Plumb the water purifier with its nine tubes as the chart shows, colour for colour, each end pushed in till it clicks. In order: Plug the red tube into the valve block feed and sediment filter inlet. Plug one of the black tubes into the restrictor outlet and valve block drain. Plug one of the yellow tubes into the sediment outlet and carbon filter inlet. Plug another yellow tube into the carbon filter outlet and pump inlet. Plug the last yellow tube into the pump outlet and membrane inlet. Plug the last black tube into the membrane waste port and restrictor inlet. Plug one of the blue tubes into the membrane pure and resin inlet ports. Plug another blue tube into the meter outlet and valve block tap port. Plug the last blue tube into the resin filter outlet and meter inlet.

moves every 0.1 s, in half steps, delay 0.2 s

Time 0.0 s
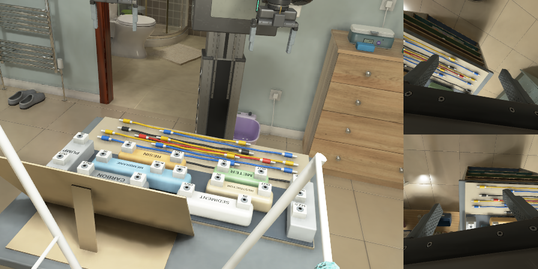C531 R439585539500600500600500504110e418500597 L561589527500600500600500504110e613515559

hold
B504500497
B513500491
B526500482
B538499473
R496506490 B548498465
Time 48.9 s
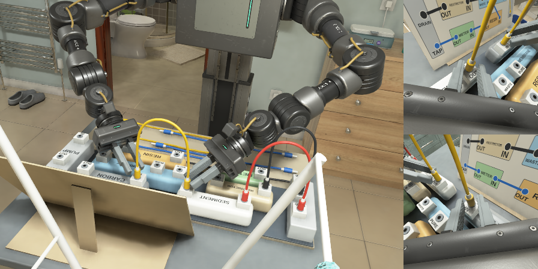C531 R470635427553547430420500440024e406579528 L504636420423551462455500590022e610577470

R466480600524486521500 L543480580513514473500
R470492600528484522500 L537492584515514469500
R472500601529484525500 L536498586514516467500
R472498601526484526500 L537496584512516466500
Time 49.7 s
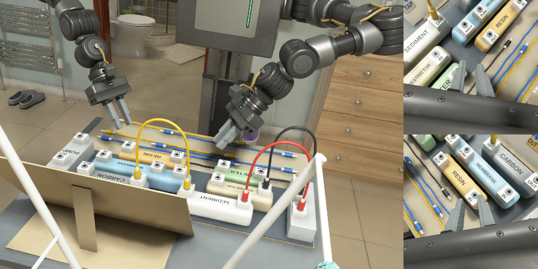C531 R457629468545580460433500425024e391554542 L521629453445582485473500596018e618551470

R471498603525484529500 L538496587508516464500
R471496603522484531500 L538496587508516464500
R472498596520484530500 L536498582505516465500
R473500588520484530500e519456490 L533500574504516465500
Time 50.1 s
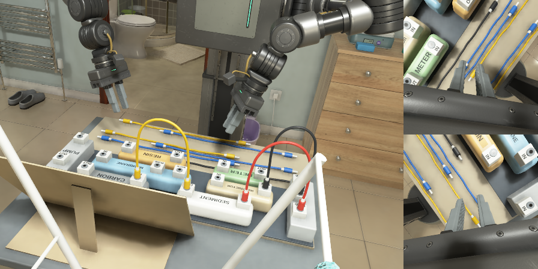C531 R451628489530593479443500418024e389543546 L529628471465594495484500599018e611539470

R474504574521484532500 L529504561504514465500
R475508557519484534500 L522508546502514464500e413468508
R479512535517484533500 L517512526502516464500e407476510
R481518516517484533500 L509518510502516464500
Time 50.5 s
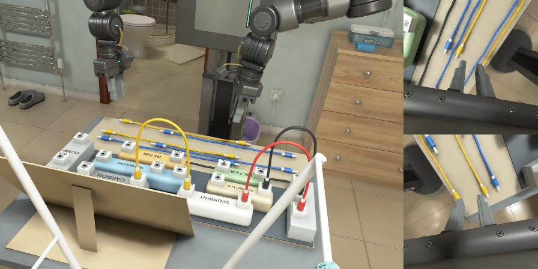C531 R445628507510599494453500412024e392535545 L536628485489599499495500600018e598531471

R484526491515484532500 L501526487499514465500
R487530473514484534500 L497532471498514467500
R488534461512484533500 L492534460496516466500
R489536457511484532500 L491538458496516466500
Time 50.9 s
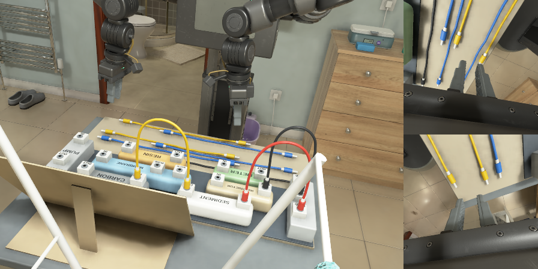C531 R441633509487599505463500407024e403532533 L537633485515599499507500600018e578529473

R492542467510484534500e599530426 L492542467494514467500
R496546479508484533500e610522432 L494544478493514469500
R498540488506486528500e589522450 L497538490493512474500
R500528496503490520500e560526468 L499530497495510481500
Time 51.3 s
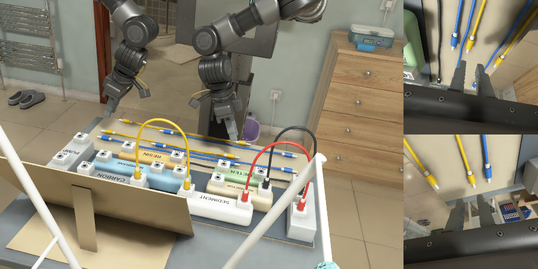C531 R439641501462592510475500403024e422537516 L536641477538592494517500598018e558536477

R500514500 L500516500
R500506500500498504500 L499506502499502497500
hold
R502500501 L500500500
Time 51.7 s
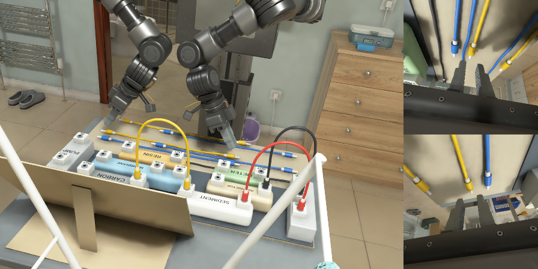C531 R438647500451586510480500402024e436541508 L536646476548587489523500597018e545543482

hold
hold
R497516501 L500518500498500499500
R497534501501500498500 L502534501499500497500
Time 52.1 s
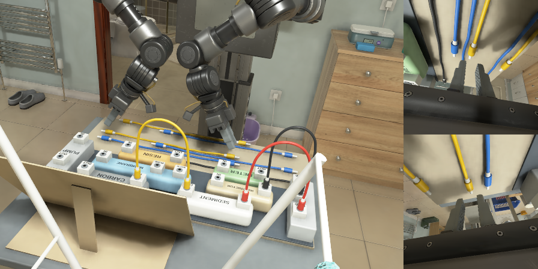C531 R439647500450586510481500402024e437542508 L535647477548587489523500597018e545543482

R500538500 L502538501499500497500
R499532497 L501534498
R500526500 L500526500
R502518501 L499518502
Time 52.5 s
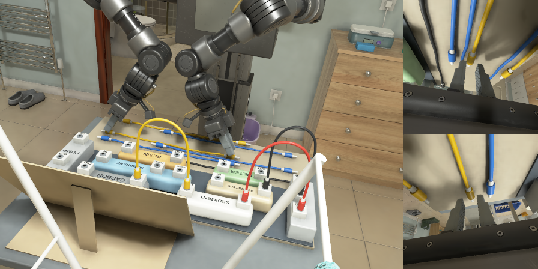C531 R438653500451586510481500402024e437546507 L536653476550586488523500597018e543548482

L500510500
hold
hold
R499502497500502500476 L500506500502500501481
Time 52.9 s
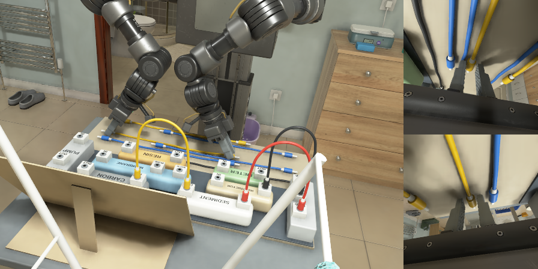C531 R438656500450586510481500402024e437550507 L536656476550586487523501597018e542551482

hold
R500500500500500500500
hold
hold
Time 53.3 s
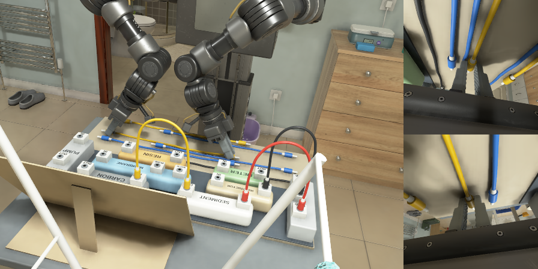C531 R438656500451586510480500402014e437550507 L536655476550586487523501597014e542551482

hold
hold
hold
R505482498499504491500 L495490507505498509500
R510462496497508481500 L491470507506494517500
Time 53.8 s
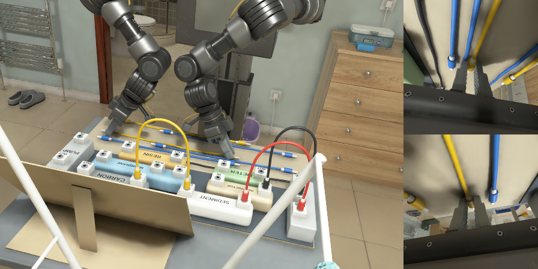C531 R438656500451586510480500402013e437550507 L536655476550586487523501597013e542551482

R517446496493512474500 L483448506506488528500
R519438497491516468500 L474438505506484533500
R516440493490516466500 L466438499507484535500
R509446489488516465500 L458444492505484535500
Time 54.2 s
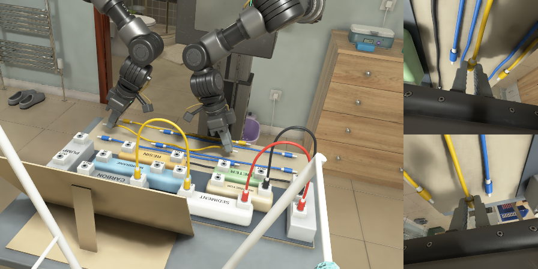C531 R441648499464593510474500404013e429543511 L533648477537592493517501599013e550545479

R500454483488516465500 L447454483503484536500
R495462481488516467500e426480565 L436462476503486536500e548480489
R490472477488518467500 L425470467503486536500e533492492
R485478474485516468500 L418478462500486537500
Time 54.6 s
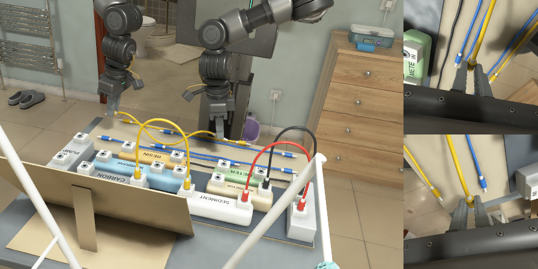C531 R442637496489599504462500407013e412534524 L523637475513599499505501600013e565536474

R480484470483516467500 L410486457498484536500
R476488469482516469500 L404488455498484536500
R476490469482516469500 L404488455496484535500
R476488469480516470500 L407488454494484536500
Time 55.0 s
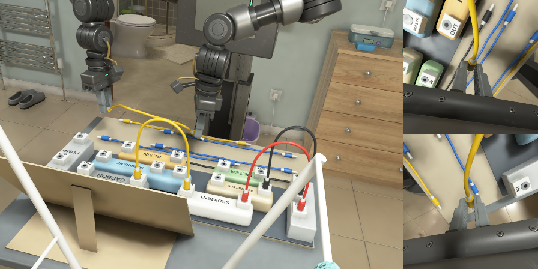C531 R439632490513599493451500413013e398535537 L505632466487599499493500600013e570536473

R476488469480516470500 L405490453494484536500
R476488469480516470500 L405490453492486536500
R478488469479516472500 L402488454492486536500
R476488469476516473500 L402488454490484535500
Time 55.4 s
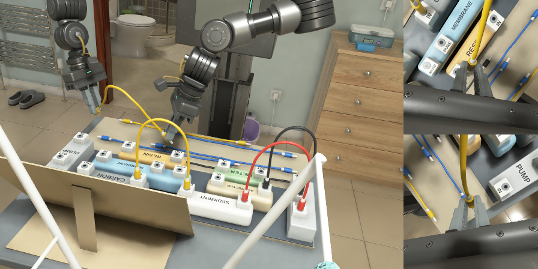C531 R433630483532592477441500419013e387542551 L485630456463593493482500598013e568543471

R478488469476516473500 L402490454489484537500
R478488469476518473500 L404490455488484536500
R479488468474518474500 L405488453488484534500
R478490469474516474500 L404490455486484533500
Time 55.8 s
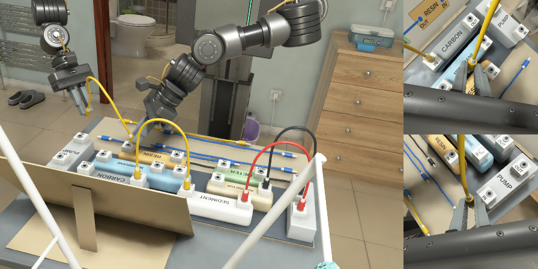C531 R428627477546578458432501427013e381550562 L464627446442579482471500596013e563552472

R482498469473516476500e491536529 L410500457486484533500
R489508469472516478500 L422510464485486533500
R497516475477514482500 L447518476487488527500
R504522484484510487500 L471522486490490520500
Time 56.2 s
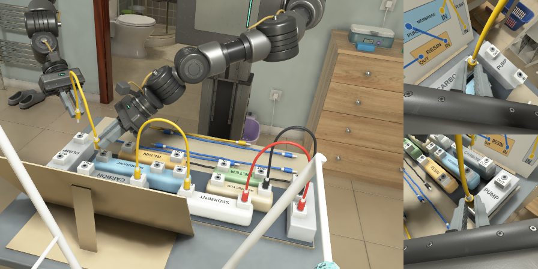C531 R424626470552560439424501436013e378558570 L444626436428562469460500592013e553563476

R507514492 L487516495494494510500
R505504498496502498500
L499500502499500502500
hold
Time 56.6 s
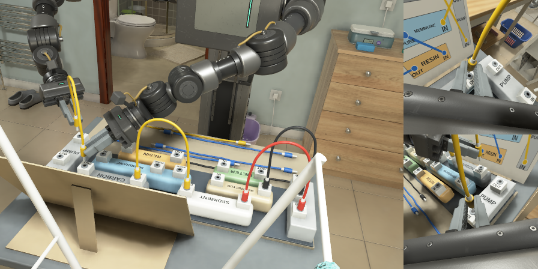C531 R424629467552549430420501440013e377565571 L438629433423551461455500589013e548573480

hold
hold
L502500501
R503500499
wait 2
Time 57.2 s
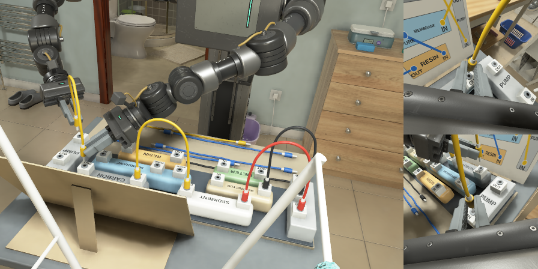C531 R425629467552549430420500440013e377565571 L438630433423550461455500589013e549574480

R502500501
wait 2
R502506501 L498506504
R504512502 L496514505
R506518502498498499500 L496520505
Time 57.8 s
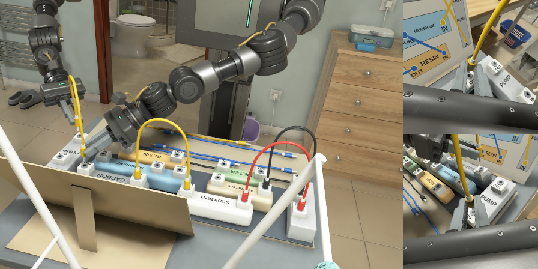C531 R425629467552549430420500440013e378565571 L438629433423550461455500589013e549574480

R504518502 L499518502
R502514501 L499514502
R503510499 L499510502
R502508501 L500508500
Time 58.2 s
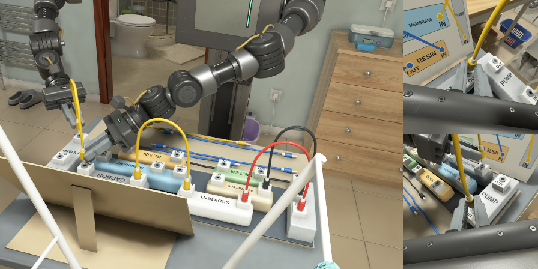C531 R426633467553548430420500440013e378567570 L438633434423550461455500589013e547576481

R502508501 L502508501
R500506500 L502508501
R500508500502500501500
L500504500
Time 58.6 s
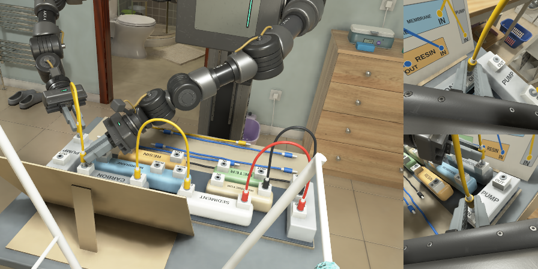C531 R426634467553548430420500440013e378568570 L438635434423550461455500589013e547578482

hold
hold
R502508501 L500514500
R502512501 L500524500501500498500
R502514501 L498530499502500496500
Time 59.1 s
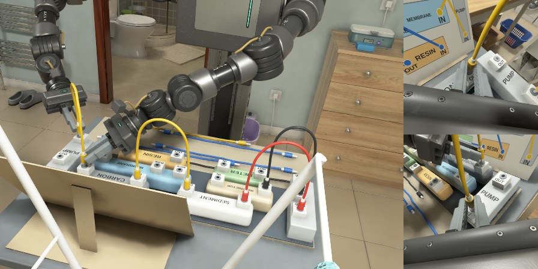C531 R426635467553548430420500440013e378568569 L438635434423550461455500589013e547578482

R502518501 L498528499504500495500
R502522501 L500532500
R503524499506498500500 L500534500505502493500
R503524499 L500530500
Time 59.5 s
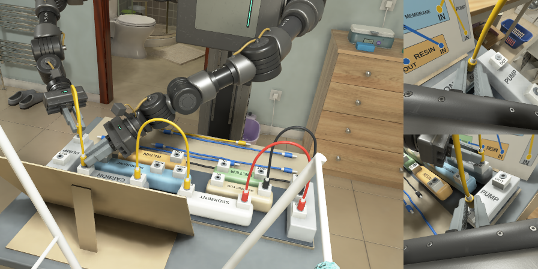C531 R426636467552547429420499440013e378569569 L437637434423549460455500589013e546580483

R503528499
R503532499506500500500 L500524500
R503534499508500501500 L500522500
L500516500502500494500
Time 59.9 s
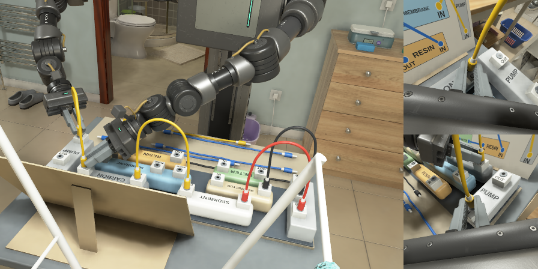C531 R426637467552547429420499440013e379570569 L437639434422549461455500589013e545581484

L499510502
L499506502
R502524501 L499504502503502499500
R502518501
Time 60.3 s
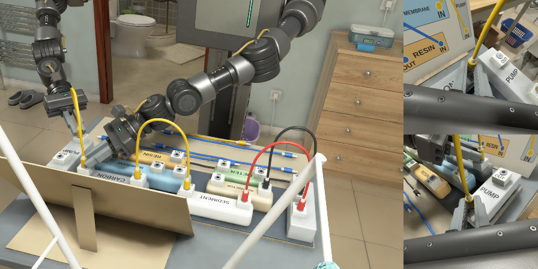C531 R426638467552548429420499440013e379570568 L437639434423550460454501589013e545581483

R502512501
R502508501504500502500 L500502500
R502506501
R502504501
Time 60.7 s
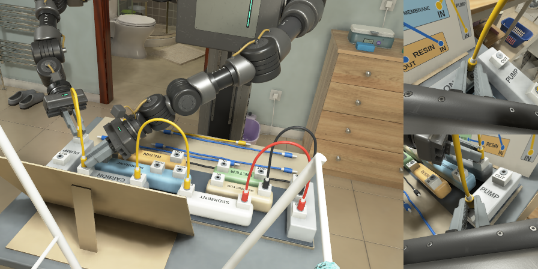C531 R426638467552548430420500440013e379570569 L438639434423550461455500589013e546581483

hold
hold
R502500501501498498500 L500500500
R502498501499498497510 L500498500500500500510
hold
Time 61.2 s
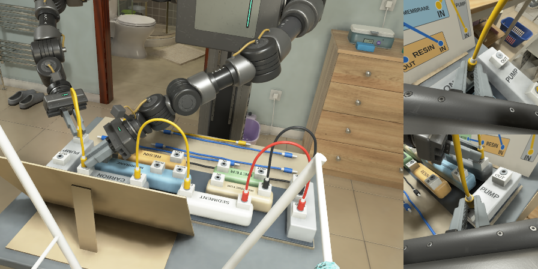C531 R426638467552549430420500440013e379570569 L438639434423551461455500589013e546580483

R502498501500500500500
hold
hold
hold
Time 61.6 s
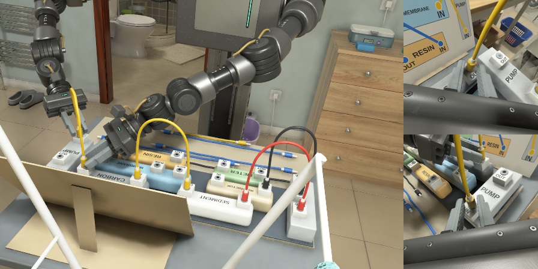C531 R426638467553548430420501440023e379570569 L437638434423551461455500589023e546580483

R491484511507496505500 L514484508503504493497
R481470527514492512500 L530470516509508484495
R467462545520488519500 L549460522510512476500
R463468559526486521500 L563464532512514470500
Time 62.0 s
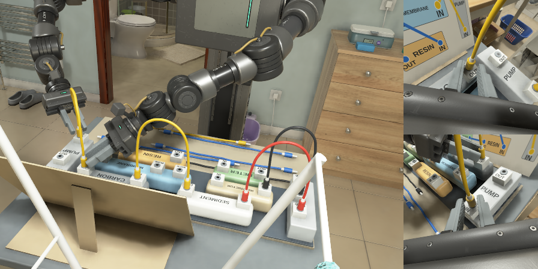C531 R424636468553551433421501438023e378569569 L439636435424554463457500590022e547578482

R459478563528484522500 L574474536514516467500e538420476
R462490562527484524500 L583488540514516465500e534422479
R479496556526484526500 L592496544512516464500
R499498549525484528500e508452480 L600496547512516464500
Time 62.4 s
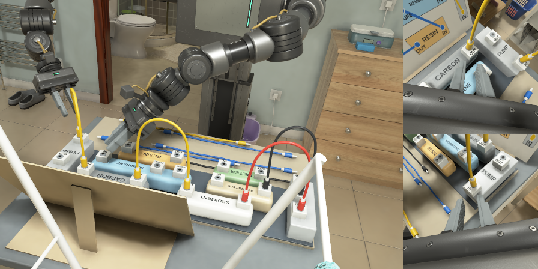C531 R416630481550570449428500431023e376557575 L453630442434572476466500594018e555563475

R518498542525482528500 L607498550510516465500
R529498535525484528500 L611498551510516465500
R537500532523484529500 L611500551508516464500
R537500532523484529500 L611500551508516464500
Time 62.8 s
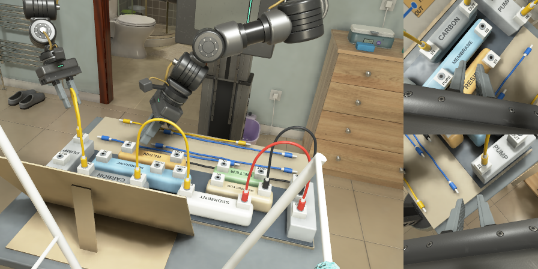C531 R416629490541584465435500424023e377548572 L471630451450586487476501597018e564550472

R537500532521484528500 L611502551506514464500
R537500530518484529500 L609502551506514464500
R541502532518484531500 L607504554504516463500
R542506534520484532500 L607506556504516463500
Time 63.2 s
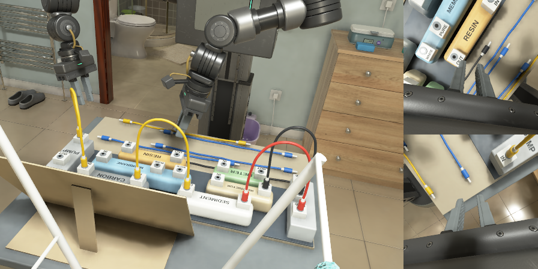C531 R425629497523596485446500416023e382540561 L497630463474597496488501599018e571540471

R543510537518484531500 L601510558502516462500
R543514537516484530500 L594514560502516464500e482476512
R544518540515484532500e580478409 L589520562500516463500
R548522541514484534500 L586522565498516462500
